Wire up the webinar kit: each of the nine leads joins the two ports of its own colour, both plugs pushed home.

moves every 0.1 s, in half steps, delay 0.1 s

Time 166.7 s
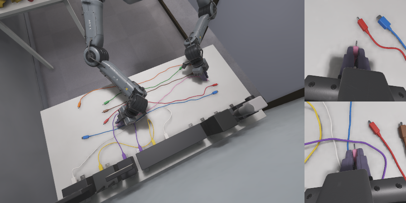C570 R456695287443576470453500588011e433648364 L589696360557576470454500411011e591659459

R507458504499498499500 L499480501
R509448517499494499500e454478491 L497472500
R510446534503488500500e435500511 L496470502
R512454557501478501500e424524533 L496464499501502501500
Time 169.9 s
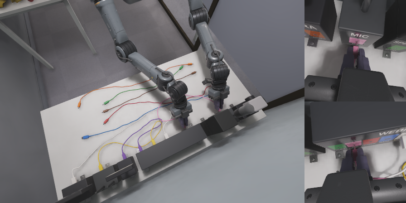C570 R547686283527577442409500458011e469656378 L597687307526577441409499459011e569647429

R508494480 L509492481496500499500
R509490478497500497500 L512490478
R512488473494500497500 L514486475494500497500
R513484468493500496500 L517482470
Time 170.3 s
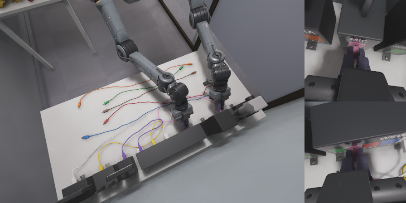C570 R548686281527577442409500458011e471653377 L598687305526576441409499459011e569643426

R511482467493500496500 L517480470493498496500
R514480461 L521478465
R517478458491502495500 L522476461490500496500
R515478457 L524476459
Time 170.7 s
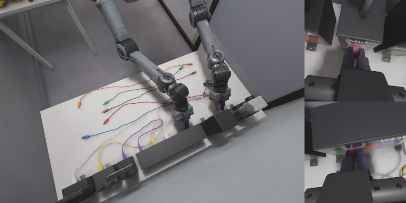C570 R548686281527577442409500458011e472651376 L598687305526577441409499459011e569640424

R515478457490500496500 L524474459
L521476465
hold
hold
R511484470494500497500 L513484477494500497500
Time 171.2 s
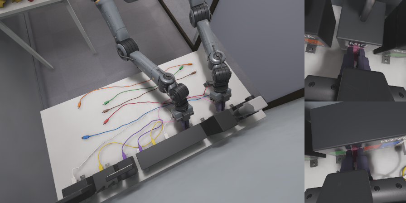C570 R548686281527577442409500458011e472651376 L599686304526576440409499459011e569639424

R506490484497500497500 L509490487499500499500
R501496493499500499500 L503496494500500500500
R500500500500500500500 L500500500500500500500
R499502501 L499502501
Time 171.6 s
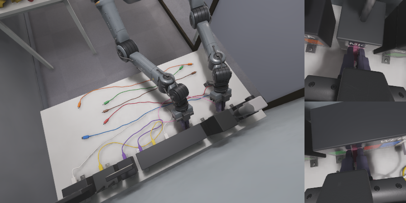C570 R548686281527577442409501458010e471654377 L599686304526576441409499459011e569643426

hold
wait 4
L497504503
hold
L496504504501502501500
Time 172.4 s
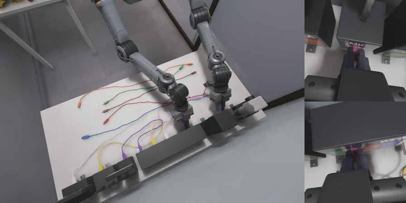C570 R548686281528577442409501458010e470654378 L599686304526576440409499459011e569644427

hold
hold
L499502501500500500500
hold
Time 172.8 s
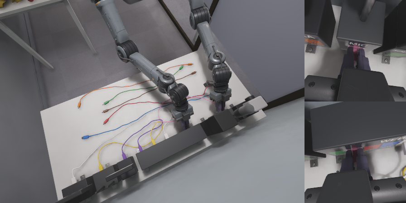C570 R548686281528577442409500458010e470654378 L599686304526576440409499459011e569644427

hold
hold
R497502503501500501510 L499502501500500500510
R497502503501500501509 L499502501500500500508
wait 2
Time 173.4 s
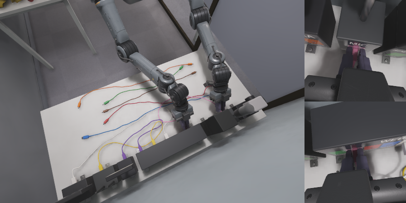C570 R548686281527577442409500458016e470654378 L599687304526576440409499459021e569644427

hold
L500498500
R500492503 L500494503501500501500
R495476514 L495488512
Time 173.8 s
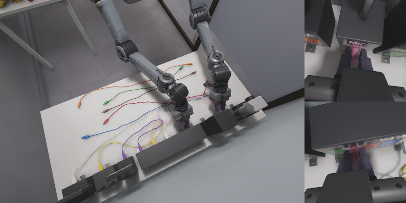C570 R548685282527577442409500458019e470655378 L599686305526576440409499459019e569644427

R474468520500506500500 L491478519501498501500
R437470515500522500500 L490474529503490500500
R405478506501536501507 L490474534503480500513
R381492494503546500500 L492484533501470501500
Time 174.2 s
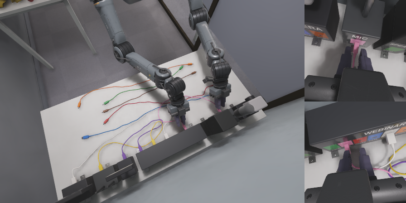C570 R538679285521577440405500468019e465658379 L597682310529577443411499454019e569648430

R369502486503552500500 L496494531501464501500
R369504483503552500500 L499498531503462500500
R369504483503552500500 L500500530503460500500
R369504483503554503500 L501502528503460503500
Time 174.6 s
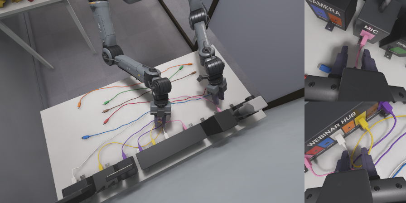C570 R510679282497578438400501506026e449660375 L596680317542578454427499432032e570650432

R369504483503554503500 L503504530503462503500
R369504483503554500500 L501504528504462501500
R369504486503552500500 L501502528503460500500
R371504484503552500500 L500502530501460501500
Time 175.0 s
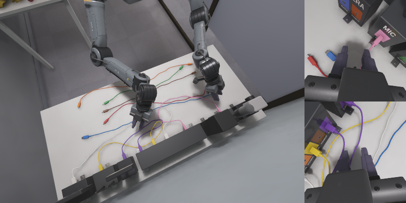C570 R481680279473580446411500545026e436655370 L596681324553580470451500413032e570647429

R373502484503550500500 L500504530502462504500
R375502486501550499500 L500504530503462503500
R375504486501552499500 L500502530503462503500
R375504486501550499500 L500502527501462501500
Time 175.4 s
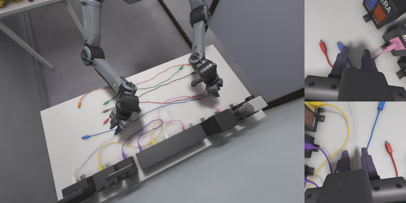C570 R448681275453581464439500579026e425650366 L596682331558581490482500402032e568641425

R380502485501548499500 L501504525501466501500
R392502488501544499500 L501502523500472503500
R412502490501536499500 L499502518500476503500
R437502494500526500500 L500502511501482501500
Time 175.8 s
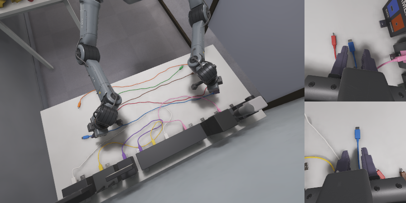C570 R426682273446582481466500594026e423646364 L596682336557582502503500400032e566638422

R460500496500516500500 L502500507501490501500
L500500503500496500500
R497500500 L500500503
hold
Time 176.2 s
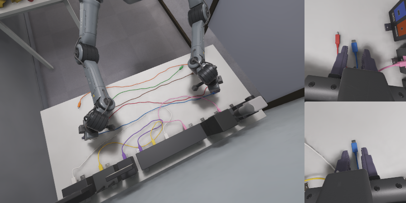C570 R419682272445582487476500597026e423643362 L596682337557582506510501401032e565636421

hold
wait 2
L501500499
hold
L500498497
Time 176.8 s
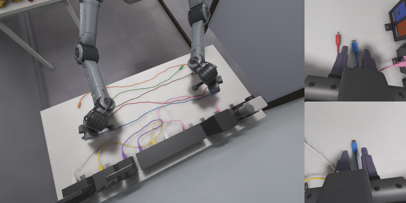C570 R419682272444582486476500597026e423643362 L597682337557582506510501401032e565636421

hold
hold
R493510496 L507510501
R486522492 L516522501
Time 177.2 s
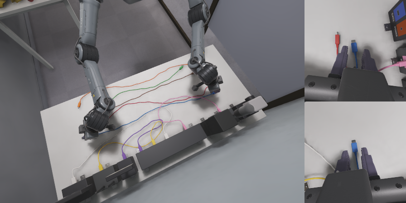C570 R419682272444582486476500597026e423644362 L597682337557582506510501401032e564636421

R478532491 L518534501
R477540490 L518540501499502499500
R484544494 L516544501
R494542497 L508540500
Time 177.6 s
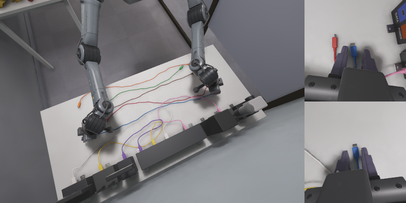C570 R414690270444582487476499597026e427645362 L601690337557582506509500400032e562638421

R499534499 L501530499
R499522499 L499522499
R500510500
hold
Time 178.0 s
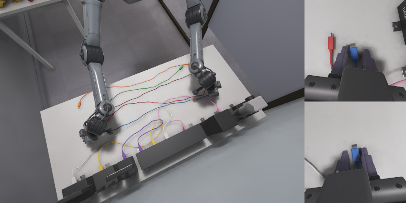C570 R414696269444582486476500597026e429646363 L601696337557582505509500400032e560637420

R500500500499502501473 L500500500500500500468
hold
R500500500500500500500
hold
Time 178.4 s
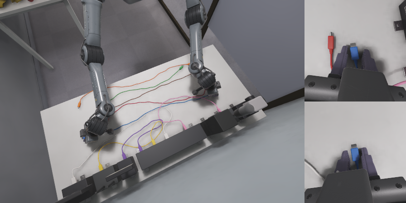C570 R414697270444582486476500597026e429646363 L601697337557582506509500400032e560637420

hold
hold
hold
hold
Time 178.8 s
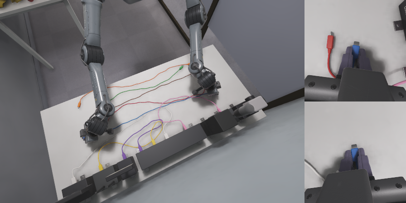C570 R414697270444582486476500597015e429646363 L601697337557582506509500400014e560637420

R503478500 L500486500
R507454501500498500500 L497470500
R523436507500492500500 L496454499500502500500
R543430521500484500500 L497446497500506500500
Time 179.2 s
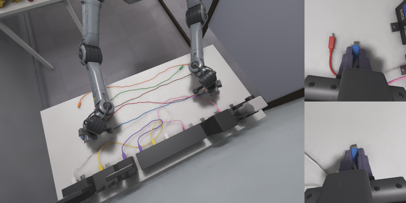C570 R415690270444582485475500597015e427645363 L601692337557582505509500400014e561638421

R575452536501470499500 L508452497500518500500
R600480551501456499500 L520464496500532500500
R612496559501450501500 L525476496501538499500
R613500557501448501500 L527484495500540500500
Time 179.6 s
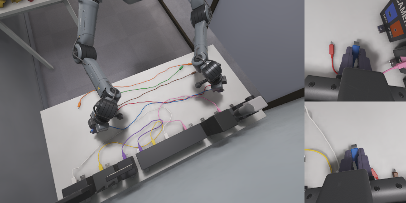C570 R433680278450582471450500587015e418648367 L603682336557582495491500400014e570641425

R611498553501448499500 L525490490500540500500
R613498555501446499500 L525494490500538500500
R614498556500446500500 L527496492500538500500
R616498554500448500500 L528498493499538499500
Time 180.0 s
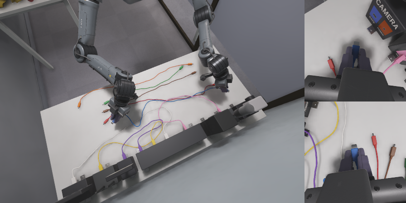C570 R461680292468582452417500555014e415656375 L610680334552582477458500409014e577649434

R617500544501448499500 L528498493499540499500
R615498529501448499500 L528496493500540500500
R615498502500448500500 L527496492499538501500
R616496477499446499500 L526498489497538500500
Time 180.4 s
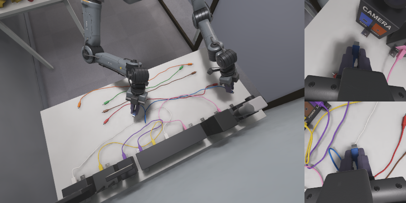C570 R487680299489582444402500518014e426663379 L615679332543582461433500426014e576655440

R617496461500446497500 L529500489499540499500
R617498455500448500500 L528504490500540500500
R618498451500448500500 L528508487500536500500
R612502448499450499500 L526516483500532500500
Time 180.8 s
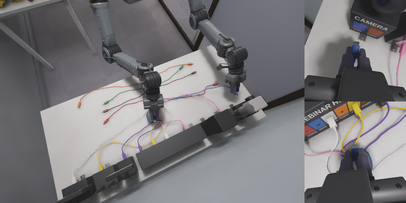C570 R513679289513583445403500477015e453666384 L622680330530581450414500449014e574656440

R590524452499462499500 L522526476500522500500
R562542456500478500500 L516532474
R534536463500490500500 L510526477
R514520470 L506510481
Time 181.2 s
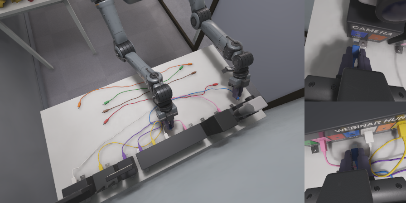C570 R528685280524582449409500458015e467660382 L626686325524582448409500458014e575651435

R505510483 L504502490
R501502493
R499502499500500500500
hold
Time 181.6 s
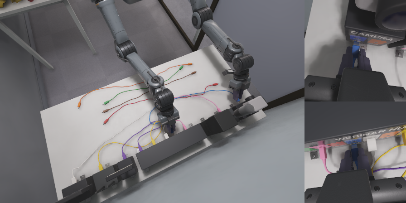C570 R529686277524582448409500458015e469658381 L626687323525581447410500457014e576650434

hold
R500502497 L501500496500502500500
R503502494 L502500491501502501500
R504500490 L502500491501502501500
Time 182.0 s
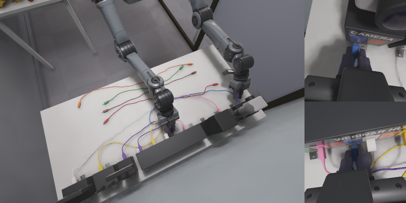C570 R529687277524582449409500458015e469658381 L627687323524582448409500458014e576649434

R505498488 L504498490
R505498488 L505496488499500499500
R506496484499498499500 L506492484496500499500
R509492478496500499500 L510490480
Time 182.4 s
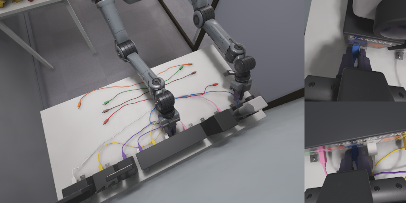C570 R530687275525582449410501457015e470655379 L627687321523582448409500459014e577645431

R510488474 L512486475494500497500
R513486471494500497500 L513482471
R513482468493500496500 L514480470493500496500
R515480465 L517478467
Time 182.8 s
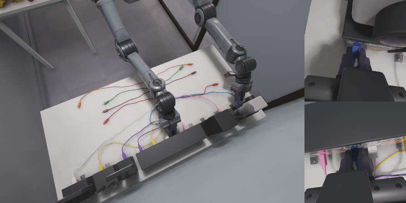C570 R531687274524582448409500458015e471653377 L628687319524582448409500458014e578642429

R517478461493500496500 L518476462
R518478460491500495500 L520474461
R519478458 L520474461490500496500
L520474461
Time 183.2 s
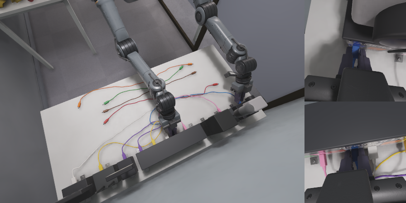C570 R531687273524582449409500458015e472651376 L628687319523582448409499459015e578639428

R518476460
hold
hold
R512484473493500496500 L513482474493500496500
R506490484496500499500 L508490486494500497500
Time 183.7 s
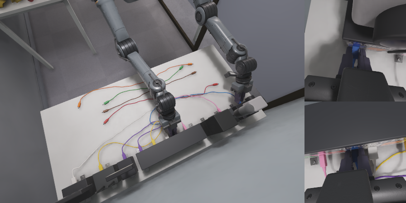C570 R531687273524582449409501458015e472652376 L628687319523582448409499459015e578640428

R503496494499500499500 L503496494496500499500
R499502501499500499500 L499500501500500500500
R497502503 L499500501
R497502503500500500500
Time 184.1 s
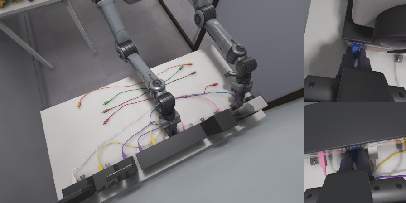C570 R531687273525582448409501458015e470655378 L628687319523582448409499459015e577644430

hold
hold
R499500501500500500500
hold
hold
hold
R499500501
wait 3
R499500501500500500510 L497500503500500500510
R499500501500500500508 L497500503500500500508
hold
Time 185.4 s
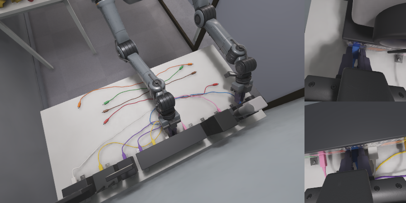C570 R531687273525582448409501458015e470655378 L628687319523582447409499458015e577644430

hold
hold
hold
R499496501 L500498503
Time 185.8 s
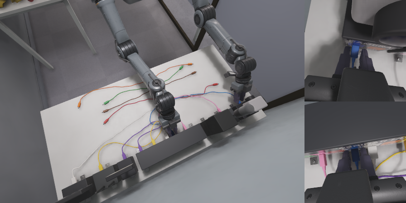C570 R531687274525582448409501458023e470655378 L628687320523582447409499459023e577644431

R495484512501500501500 L498488509
R484472523501502501500 L494478516
R459466530500510500500 L484470526500494500500
R431470531500520500503 L475470536500486500508
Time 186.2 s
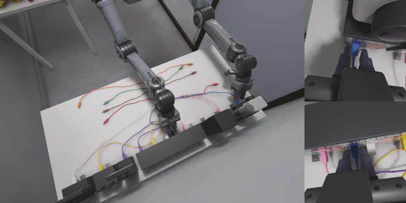C570 R529683276524582448409500458023e469657380 L627684321523582447409499459023e576647432

R402484530501528501500 L465482541500474500500
R386500526501534501500 L461494543500466500500
R381504524500538500500 L461500540500462500500
R381504524499538501500 L462504538501460501500
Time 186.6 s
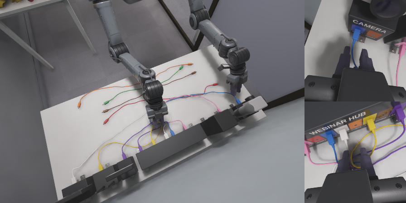C570 R509680283513582445403500477023e455665383 L620680330533582452418499443023e574656440

R382504522499538501500 L462506538501460501500
R381504521501540501500 L461504540501460499500
R379504522501540501500 L461504540501460499500
R381504524500538500500 L464504540500462500500
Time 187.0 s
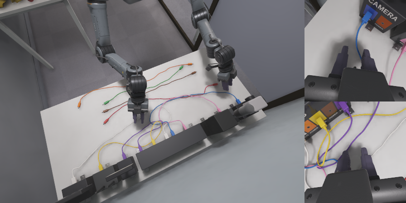C570 R480680289494582443401500510026e429667384 L610681340547582466442499418031e580657445

R381504524500538500500 L465506538500462500500
R384504523501538501500 L468504535501464501500
R395504520501534501500 L473502529501468501500
R412502517500528500500 L478502524501474499500
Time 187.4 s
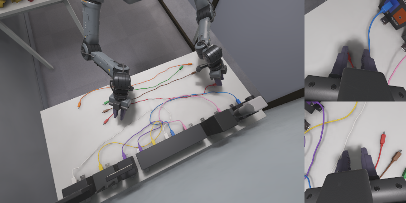C570 R454681294478582447407500538026e411663387 L602682349554582480467499405031e585653444

R437502513500520500500 L484502518501482499500
R459502509501514501500 L491500513501488501500
R480500504 L497498506
L500500500
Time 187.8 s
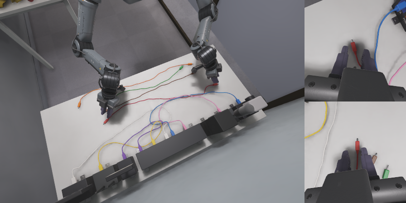C570 R442682297471582451413500550026e405662388 L599682352556582488479500402031e586651443

R500500500
hold
R499504499 L501502499
R497512492 L507510498
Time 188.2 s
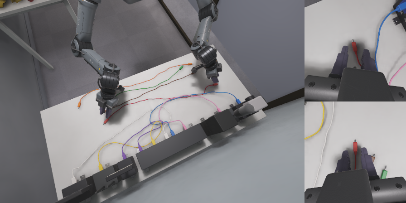C570 R441682297471582451414499551026e405662388 L599682352556582488480500402031e586651443

R492522485 L514522497
R492534479497498500500 L521532495500498500500
R491542478 L522538493
R492544485 L514542494
